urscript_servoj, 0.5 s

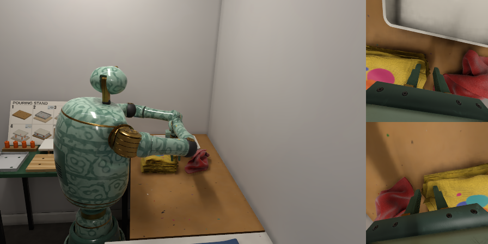R joints 83 7 -84 80 -145 112 153, 500 10 89, 4 -2 -100, -89 46 -4, 32. L joints 84 24 -81 75 110 -106 -35, 571 134 88, 1 -3 -100, 88 -48 3, 32. Torso joints 300. Base. Camera -396 -1235 878, 56 75 -34, 81 -58 7
servoj([1.4509, 0.1256, -1.4616, 1.4032, -2.5266, 1.9548, 2.6648]) # right
rq_move(182) # right
servoj([1.4642, 0.4245, -1.4151, 1.3173, 1.9235, -1.8444, -0.6097]) # left
rq_move(181) # left
set_torso([0.300])
set_base([0.000, 0.000, 0.0000])

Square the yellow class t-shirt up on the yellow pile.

servoj([1.4900, 0.1297, -1.4757, 1.4377, -2.5473, 1.9789, 2.6844]) # right
servoj([1.4775, 0.4500, -1.3975, 1.3701, 1.9018, -1.8245, -0.5977]) # left
set_base([0.000, 0.000, -0.0002])
